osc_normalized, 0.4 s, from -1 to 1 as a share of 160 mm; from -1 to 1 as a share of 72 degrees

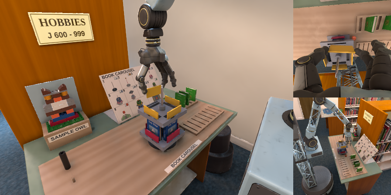R 574 -23 258, 0 -1 -100, -24 -97 1, 78, tips 0 -53 176, 30 95 176, 0 48 178, -30 94 176. Camera 182 450 499, 62 -66 -43, -74 -67 -5

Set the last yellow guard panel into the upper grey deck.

[0.001, 0.098, -0.108, 0.002, 0.009, 0.071, 0.17, 0.000, 0.000, 0.000, 0.000, 0.000, 0.000, 0.000, 0.000, 0.000, 0.000, 0.000, 0.000]
